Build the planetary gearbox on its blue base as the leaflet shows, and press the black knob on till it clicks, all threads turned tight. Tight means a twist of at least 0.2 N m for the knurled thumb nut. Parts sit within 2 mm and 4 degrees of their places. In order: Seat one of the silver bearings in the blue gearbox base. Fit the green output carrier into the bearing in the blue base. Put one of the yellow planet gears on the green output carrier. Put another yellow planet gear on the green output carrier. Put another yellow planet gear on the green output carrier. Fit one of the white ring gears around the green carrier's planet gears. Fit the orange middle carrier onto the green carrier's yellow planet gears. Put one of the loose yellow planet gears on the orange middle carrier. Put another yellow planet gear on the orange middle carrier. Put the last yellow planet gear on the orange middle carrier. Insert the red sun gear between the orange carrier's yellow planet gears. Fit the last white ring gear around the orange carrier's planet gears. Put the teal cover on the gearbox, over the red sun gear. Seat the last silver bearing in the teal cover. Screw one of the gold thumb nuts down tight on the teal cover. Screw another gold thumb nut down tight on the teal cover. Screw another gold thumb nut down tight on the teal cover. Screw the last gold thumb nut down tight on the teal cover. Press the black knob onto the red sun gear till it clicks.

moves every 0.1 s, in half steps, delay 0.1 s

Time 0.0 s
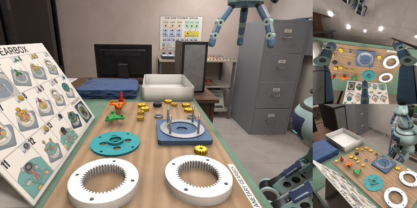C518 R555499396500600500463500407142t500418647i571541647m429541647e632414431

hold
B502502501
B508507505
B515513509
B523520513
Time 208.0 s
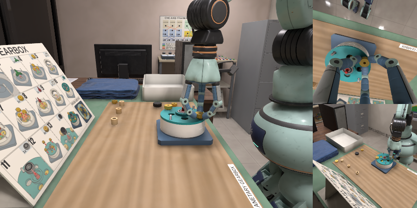C518 R527546379500600500465500406019t500482645i515508644m486509645e575416405

R499498502500618500500
R499498502500620500500
R499500502500620500500
R499500502500618500500
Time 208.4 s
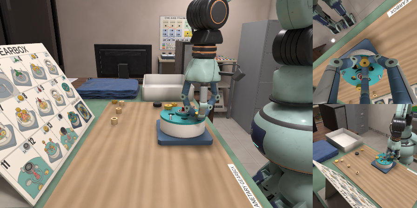C518 R527546380500600500405500468019t500482645i515508644m486509645e575416405

R499498502500618500500
R500498500500618500500
R502500501500618500500
R501500503500616500500
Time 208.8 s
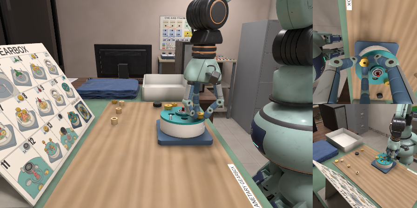C518 R527546380500600500415500553019t500482645i515508644m486509645e575416405

R502498501500618500500
R502498501500618500500
R502500501500618500500
R502500501500620500500t500513494i484493492m515490491
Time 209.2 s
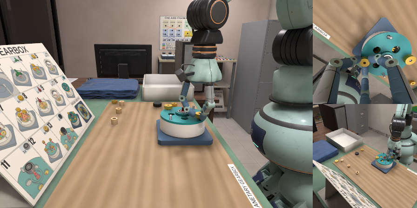C518 R527546380500600500487500599019t500482645i515508644m486509645e575416405

R502498501500618500500t500505498i494498497m505496497
R502498501501610498500t500499500i501501500m499501500
R500500500501570498500t500498500i502501500m498501500
R500500500
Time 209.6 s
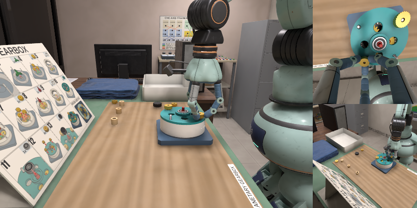C518 R527546380500600500567500574021t500480645i516508645m485509645e576416405

R500500500500504500500
hold
R500498500500492500500
R500492500500450500500
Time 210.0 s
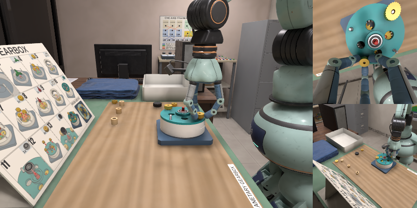C518 R527546380500600500575500566024t500479645i517509645m484510645e575416405

R498488499500406500500
R498490499500386500500
R498496499499380502500m499501500
R498500499499380502500t500499501i502502501m497502501
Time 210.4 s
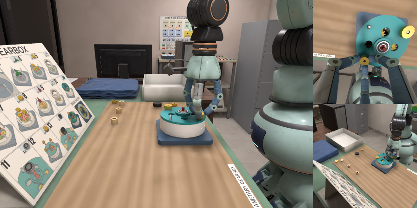C518 R527544380500600500526500596024t500479645i517509645m483510645e577415405

R500500500500380500500t500498501
R500500500500378500500i503502502m497501501
R500500500500382500500i502502501
R500500500500382500500
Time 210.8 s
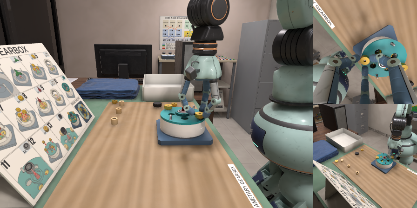C518 R527544380500600500432500573029t500477646i519511646m481511646e577415405

R500500500500380500500t500499500
R500500500498380499500m499501500
R500500500498382499500
R500500500500380500500
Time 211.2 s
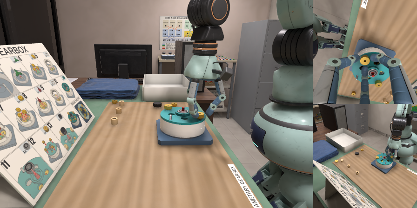C518 R527544380500600500400500504031t500477646i520512646m480511646e577415406

R500500500500382500500
R500500500500380500500
R500500500500382500500
R500500500500382500500
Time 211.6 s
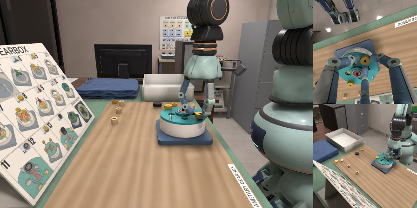C518 R527544380500600500435500424032t500476646i520512646m479512646e577415406

R500500500500382500500
R500500500500378500500
R500500500500380500500
R500500500499380502500
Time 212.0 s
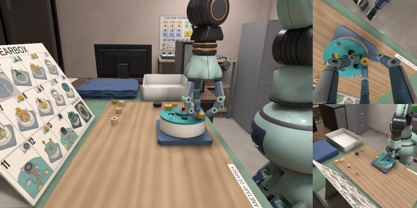C518 R527544380500600500518500402032t500476646i520512646m479512646e577415405

R500500500499382502500
R500502500500380500500
R500506500500382500500t500504500i496498500m503498500
R500506500500380500500
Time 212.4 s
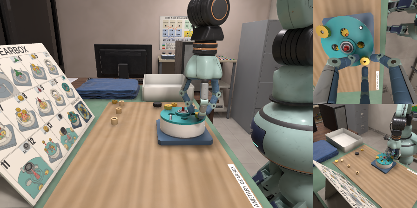C518 R527544380500600500588500453032t500476646i520512646m479512646e577415405

R500506500500388500500t500504500m503498500
R500504500500432500500t500504500i496497500m504498500
R500500500500476500500
Rt500501500i500499500m501500500
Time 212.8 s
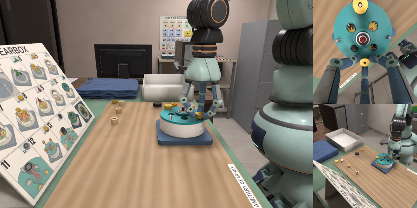C518 R527546380500600500597500525024t500481646i516510646m482510646e576416405

Rt500507496i491494494m509495495
R500500500500508500500t500515492i482489488m518490489
R500500500500550500500t500519490i476486484m523487485
R500500500500594500500i478487485
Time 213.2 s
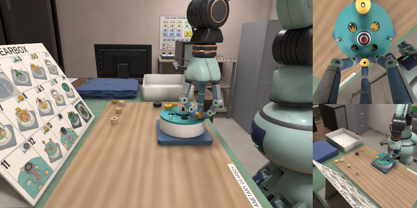C518 R527546380500600500597500524020t500482646i515509645m484509645e576416405

R500498500500616500500
R500498500500620500500i477488485m521486486
R500500500500620500500
R500498500500620500500m520486486
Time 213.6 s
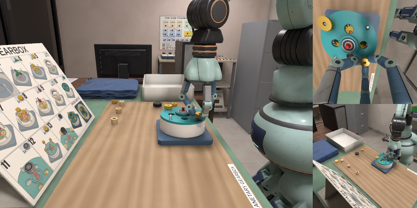C518 R527546380500600500586500449018t500483645i515508645m485510645e576416405

R500498500500620500500
R500500500501620498500
R500500500501620498500
R500498500500620500500
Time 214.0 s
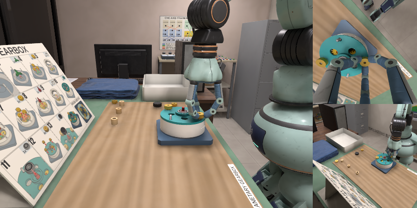C518 R527546380500600500513500401018t500483645i515508645m485509645e576416405

R500498500500620500500
R500500500500618500500
R500500500500618500500
R500498500500620500500
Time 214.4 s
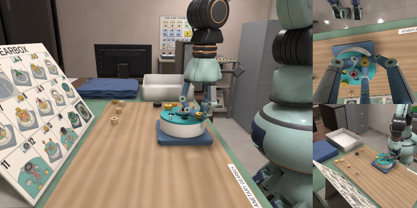C518 R527546380500600500432500427018t500483645i515508645m485509645e575416405

R500498500500620500500
R500500500500620500500
R500500500500620500500
R500498500500620500500
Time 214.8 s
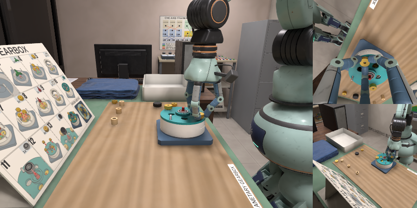C518 R527546380500600500402500520018t500483645i515508645m485509645e575416405

R500498500500618500500
R500500500500618500500
R502500501500618500500
R502498501500622500500
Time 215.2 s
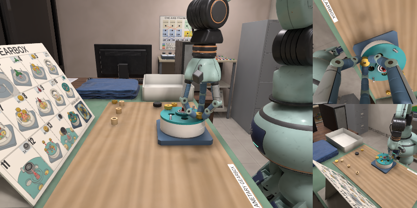C518 R527546380500600500444500583018t500483645i515508645m485509645e575416405

R500500500500622500500
R500500500500618500500t500514493i482491490m515489491
R500498500501620498500t500505498i494497497m505496497
R500500500501610498500t500499500i501500500m499500500
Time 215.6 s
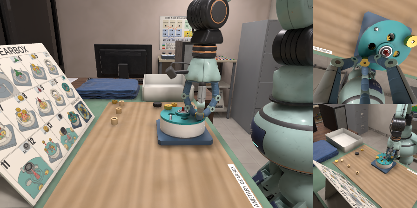C518 R527546380500600500530500595018t500483645i515508645m485509645e575416405

R500500500500570500500t500497500i503501500m498502500
R500500500502528501500t500497500i502502500m498501500
hold
R500500500500500500500i501501500
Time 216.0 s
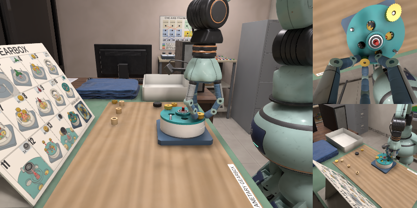C518 R527546380500600500575500567024t500480646i517509646m483511645e575416405

Rt500498500i502501500m499500500
Ri502501501m498501501
R500498500500490500500t500498501i502501501
R500494500500450500500t500498501i502501501m498501501
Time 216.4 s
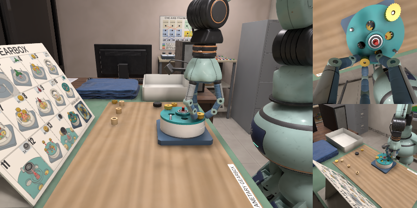C518 R527546380500600500575500566027t500478646i519511646m482511646e575416405

R500490500500408500500
R500492500500386500500
R500496500500380500500m499500500
R500498500500380500500
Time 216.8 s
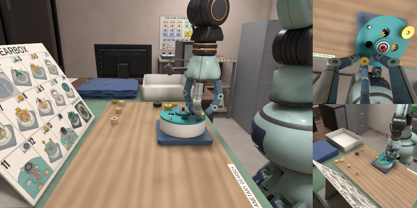C518 R527544380500600500526500597031t500476647i520512647m480512646e577415405

R500500500500380500500
R500500500498380499500
R500500500498382499500
R500500500500380500500
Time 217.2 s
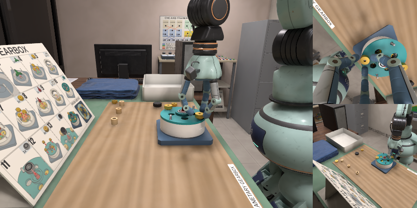C518 R527544380500600500441500580031t500476647i520512647m480512646e577415405

R500500500500380500500
R500500500500380500500
R500500500500380500500
R500500500500380500500
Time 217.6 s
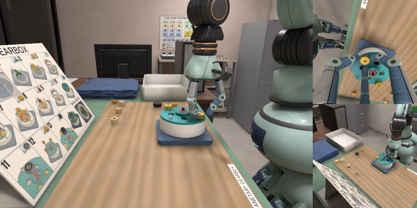C518 R527544380500600500400500505031t500476647i520512647m480512646e577415405

R500500500498380499500
R500500500498382499500
R498500499500378500500
R498500499500380500500
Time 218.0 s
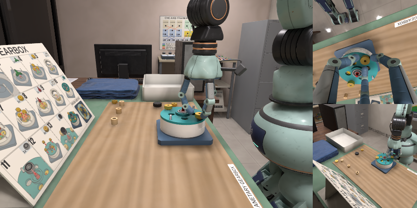C518 R527544380500600500443500418031t500476647i520512647m480512646e577415406

R500500500500380500500
R500500500499380502500
R500500500499380502500
R500500500500380500500
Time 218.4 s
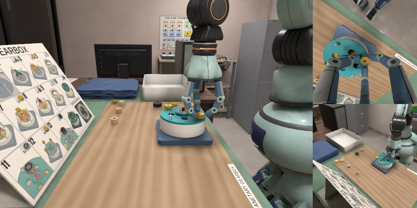C518 R527544380500600500518500402031t500476647i520512647m480512646e577415406

R500500500500380500500
R500504500500380500500
R502506501500382500500t500505500i496497500m504498500
R500506500500378500500
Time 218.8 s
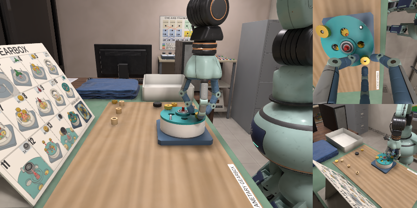C518 R527544380500600500588500452031t500476647i520512647m480512646e576415405

R500504500499388502500t500506500i495497500m504498500
R500504500499430502500t500502500i498499500m502499500
Rt500508496i490495495m509495495
R500500500500496500500t500515492i482489488m518490489
